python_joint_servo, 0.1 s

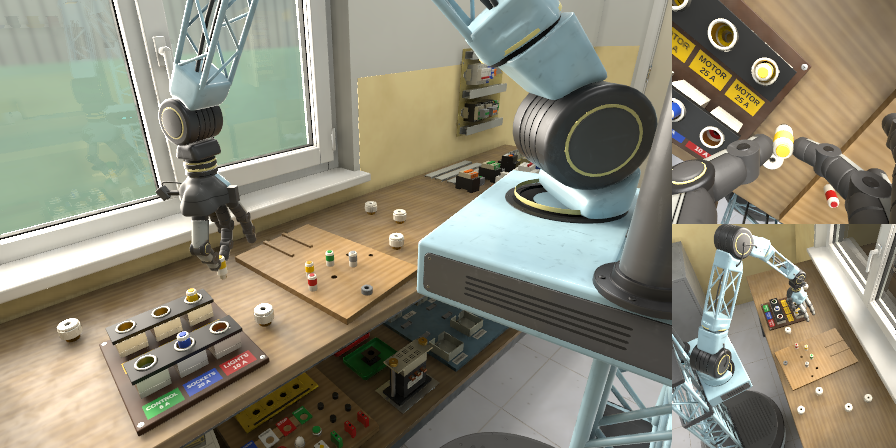R joints -37 37 -17 111 18 35 71, 622 247 151, 0 0 -100, 46 -89 0, 16, tips 0 -22 175, 30 98 175, 0 17 178, -30 95 176. Torso joints 551. Camera -50 644 544, 60 -69 -41, -77 -64 -5
arm.servo_j([-0.649, 0.648, -0.298, 1.938, 0.313, 0.606, 1.241])
arm.gripper.move(0.016)
arm.move_thumb(0.000, -0.022, 0.175)
arm.move_index(0.030, 0.098, 0.175)
arm.move_middle(0.000, 0.017, 0.178)
arm.move_ring(-0.030, 0.095, 0.176)
torso.move(0.551)

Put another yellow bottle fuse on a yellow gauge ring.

arm.servo_j([-0.693, 0.702, -0.297, 1.827, 0.317, 0.658, 1.302])
arm.gripper.move(0.001)
arm.move_thumb(0.000, -0.016, 0.173)
arm.move_middle(0.000, 0.006, 0.173)
